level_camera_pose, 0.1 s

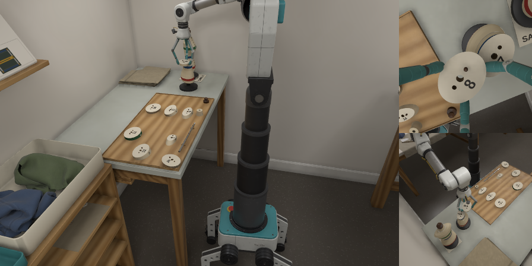R -104 656 1797, 0 100 0, 95 0 32, 65, tips 0 -41 199, 33 18 199, -33 18 199. Base. Camera 1652, -1 55 84, 100 3 0
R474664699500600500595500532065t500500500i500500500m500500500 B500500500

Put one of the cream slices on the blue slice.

R477664708499600499594501533049t500512499i494491499m506491498
